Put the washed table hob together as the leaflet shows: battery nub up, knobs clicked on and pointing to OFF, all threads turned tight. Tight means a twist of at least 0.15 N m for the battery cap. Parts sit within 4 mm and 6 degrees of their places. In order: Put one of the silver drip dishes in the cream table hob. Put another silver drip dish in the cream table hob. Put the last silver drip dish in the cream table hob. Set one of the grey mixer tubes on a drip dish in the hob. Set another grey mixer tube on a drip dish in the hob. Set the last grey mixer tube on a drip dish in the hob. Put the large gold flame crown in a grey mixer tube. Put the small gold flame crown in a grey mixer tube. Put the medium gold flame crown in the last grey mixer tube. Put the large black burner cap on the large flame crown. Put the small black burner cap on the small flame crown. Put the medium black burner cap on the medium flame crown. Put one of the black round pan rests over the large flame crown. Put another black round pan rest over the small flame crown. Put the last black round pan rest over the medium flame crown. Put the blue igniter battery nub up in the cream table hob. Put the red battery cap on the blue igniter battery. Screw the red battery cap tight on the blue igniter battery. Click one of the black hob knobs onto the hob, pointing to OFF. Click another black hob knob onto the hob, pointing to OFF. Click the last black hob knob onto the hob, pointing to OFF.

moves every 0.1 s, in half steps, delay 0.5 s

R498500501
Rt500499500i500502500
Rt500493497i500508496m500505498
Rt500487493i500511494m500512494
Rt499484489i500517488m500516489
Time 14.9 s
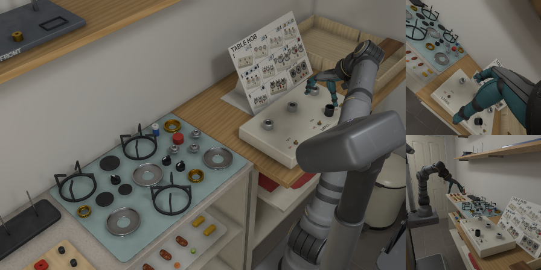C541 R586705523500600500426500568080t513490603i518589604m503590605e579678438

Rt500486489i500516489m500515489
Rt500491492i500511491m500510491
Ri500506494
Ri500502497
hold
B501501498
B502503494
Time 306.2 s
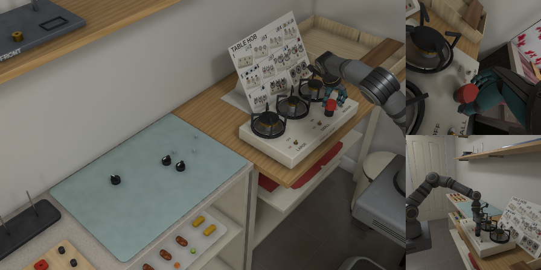C541 R615756582484598490585519550054t512505605i518572605m503573605e619678501

R498496501501370502500
R500496500501370502500
R499498498499368503500
R499498498499364503500
R498498496497364504500
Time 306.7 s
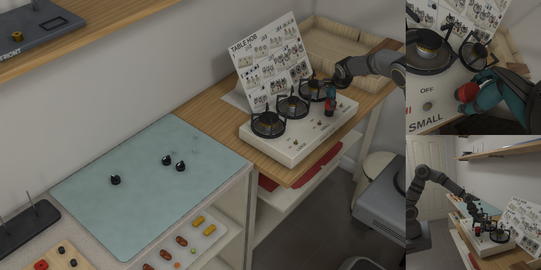C541 R614757582501598480499520598054t512506605i518572605m503573605e638666502

R499498498497364504500
R501500497497364504500
R504500498497364504500
R504500498498364501500
R504500498498366501500
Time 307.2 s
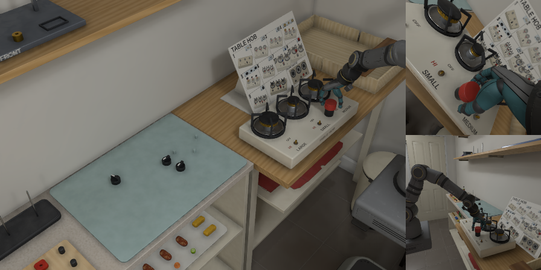C541 R615757581518598491416521551054t512506605i518572605m503573605e651666512

R504502498498368501500e474546542
R504502500498386501500
R503500501500408500500
R503500501500442500500
hold
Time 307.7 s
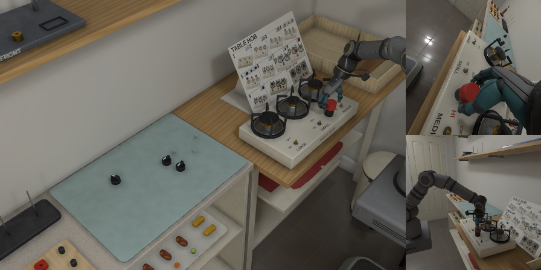C541 R615757581516598512420520443054t512506605i518572605m503573605e651676527

hold
hold
Rt500501500i499497500m500498500
Rt500504500i499495500m500495500
Rt500504500i500495500m500495500
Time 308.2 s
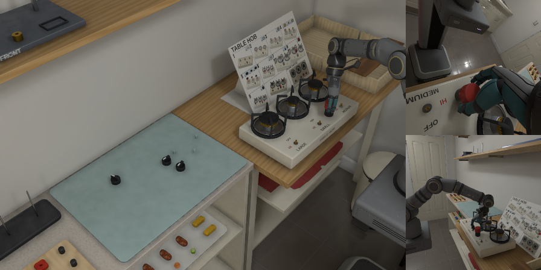C541 R615757581504598518479519404054t512506605i518572605m503573605e647682532

Rt500504500i500495500m500495500
Rt500504500i500495500m500495500
Rt500504500i500495500m500495500
Rt500504500i500495500m500495500
Rt500504500i500501500m500500499
Rt500504500i500501500
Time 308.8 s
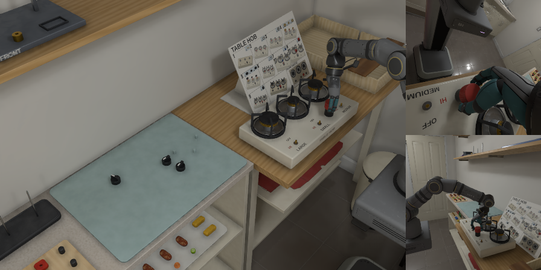C541 R615757581504598518480519404048t513508605i518568605m503569605e647682532

Ri500496499m500497499
Rt501511498i500489498m500493499
Rt501518496i499485497m500490498
R500498500500502500500t501521495i499485497
R498498501500520500500t501521495i499484497m500490498
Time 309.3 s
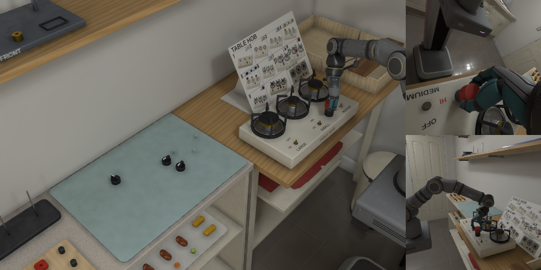C541 R615757582504598518480519404038t513514605i518565605m503566605e647682532

R496498502502544499500
R496498502502576499500
R495498503502602499500
R496498505500616500500
R496498505500622500500
R496498506500624500500
R497498508502624499500
